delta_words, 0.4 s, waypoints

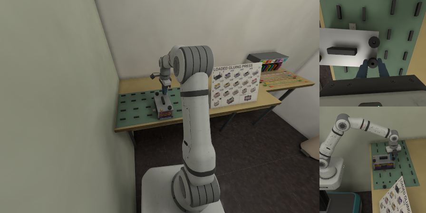R 35 503 645, 0 100 0, -34 0 94, 26. Camera 1456, 0 72 70, 100 0 0

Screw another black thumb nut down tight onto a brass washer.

R right 0 cw 54 close 12
